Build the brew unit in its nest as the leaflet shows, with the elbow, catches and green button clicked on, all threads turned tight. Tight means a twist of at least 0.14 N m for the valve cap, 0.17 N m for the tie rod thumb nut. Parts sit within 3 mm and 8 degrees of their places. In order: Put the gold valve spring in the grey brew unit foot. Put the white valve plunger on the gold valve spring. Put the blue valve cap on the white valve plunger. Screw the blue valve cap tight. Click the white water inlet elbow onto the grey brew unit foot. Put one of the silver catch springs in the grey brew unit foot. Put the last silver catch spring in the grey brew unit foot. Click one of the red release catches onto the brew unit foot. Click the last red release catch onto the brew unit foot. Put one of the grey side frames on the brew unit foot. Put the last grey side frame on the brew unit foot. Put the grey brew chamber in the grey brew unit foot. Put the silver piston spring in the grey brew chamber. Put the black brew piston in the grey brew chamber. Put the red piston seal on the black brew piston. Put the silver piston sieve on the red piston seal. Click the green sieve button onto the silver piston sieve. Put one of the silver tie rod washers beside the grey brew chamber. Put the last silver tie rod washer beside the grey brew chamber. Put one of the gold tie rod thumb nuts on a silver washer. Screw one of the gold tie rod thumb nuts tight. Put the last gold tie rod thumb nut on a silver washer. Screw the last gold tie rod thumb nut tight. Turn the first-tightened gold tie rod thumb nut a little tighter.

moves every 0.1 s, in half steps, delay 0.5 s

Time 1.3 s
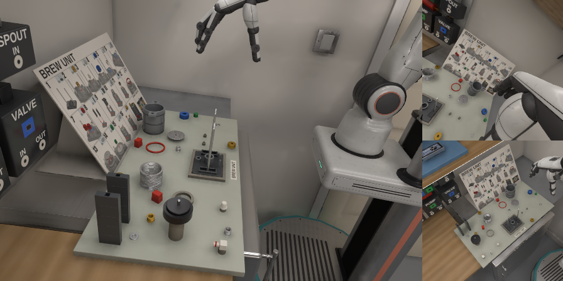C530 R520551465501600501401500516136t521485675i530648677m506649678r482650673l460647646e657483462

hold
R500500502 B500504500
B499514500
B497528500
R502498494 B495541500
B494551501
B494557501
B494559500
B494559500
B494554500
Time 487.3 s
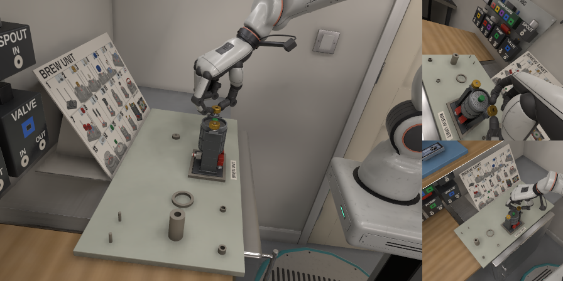C530 R514584428500600501411500454009t511545654i538585656m509563598r486558588l469558580e630481412

Rt507505498i495495497
Rt508505498i495495497
Rt509505497i494495497
Rt510505497i495495497
Rt510506497i495495497
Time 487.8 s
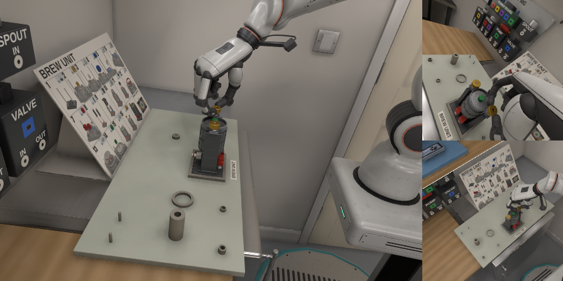C530 R514583428500600501411500454001t512549654i537581656m509563598r486558588l469558580e630481412

Rt509507497i495494497
Rt508507497
Rt504500499i497500499
Rt502498499i499502499
Rt501496499i500505499
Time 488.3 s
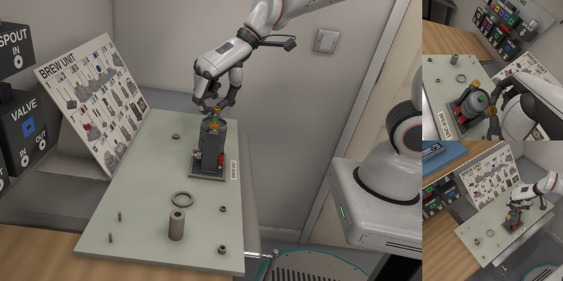C530 R514583428500600500411500454007t518546655i530584657m509563598r486558588l469558580e630481412

Rt499497499i502503500
Rt494499499i506501500
Rt489503500i511497500
Rt487505500i512495500
Rt491506500i508494500
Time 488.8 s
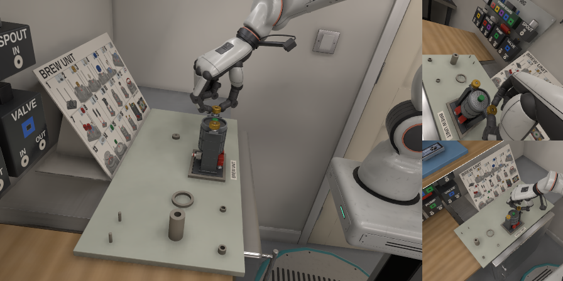C530 R514584428500600500411500454011t524542654i525587656m509563598r486558588l469558580e630481412

Rt498507499i502494499
Rt504509499i497492498
Rt506509498i495491497
Rt506506499i495493498
Rt507505499i495494498
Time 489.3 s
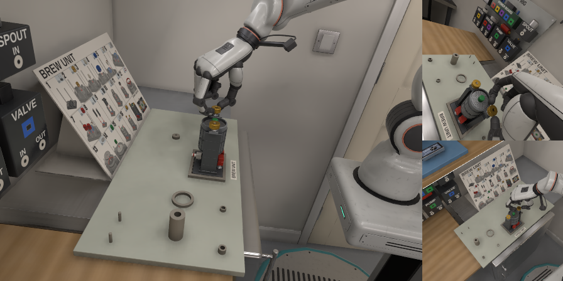C530 R514584428500600501411500454007t510546654i539584656m509563598r486558588l469558580e630481412

Rt508505498i495495497
Rt509505497i495495496
Rt509505497i494495496
Rt509505497i494495496
R502500500t509506497i495494497
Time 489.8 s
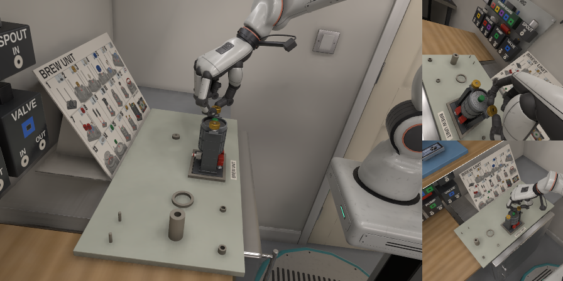C530 R514583428500600500411500454001t512549654i537581657m509563598r486558588l469558580e630481412

Rt508507497i496494497
hold
Rt503499500i498501500
Rt501496500i499504500
Ri500505500
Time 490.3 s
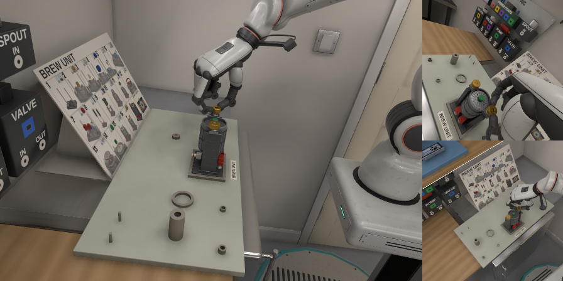C530 R514584428500600500411500454007t520546654i529584656m509563598r486558588l469558580e630481412

Rt496498499i504503499
Rt490501500i510499500
Rt486504500i512496500
Rt488505500i510494500
Rt495506499i504494499
